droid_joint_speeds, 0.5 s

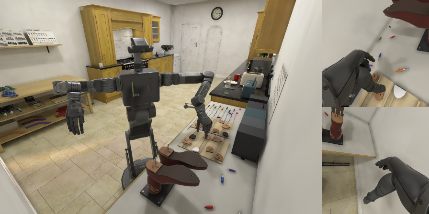R joints 98 108 -82 136 -98 70 -150, 298 -398 326, 0 0 -100, 100 1 0, 96, tips 15 -12 123, 21 106 124, 4 106 125, -13 107 122, -28 104 102. L joints 97 77 -116 125 40 -49 72, 430 306 193, 11 -6 -99, -99 -1 -11, 54, tips 15 0 124, 15 -94 125, 6 -43 74, -10 -40 66, -21 -39 59. Torso joints 398. Base. Camera 1094 -216 778, -85 30 -44, 34 94 0

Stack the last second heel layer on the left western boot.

[0.01, 0.00, 0.02, 0.00, 0.01, 0.02, 0.00, 0.00, 0.000, 0.000, 0.000, 0.000, 0.000, 0.000, 0.000, 0.000, 0.000, 0.000, 0.000, 0.000, 0.000, 0.000, 0.000, -0.09, -0.02, -0.09, 0.02, -0.20, -0.78, 1.16, 0.44, 0.000, 0.000, 0.000, 0.000, 0.000, 0.000, 0.000, 0.000, 0.000, 0.000, 0.000, 0.000, 0.000, 0.000, 0.000, -0.005, 0.000, 0.000, 0.000]
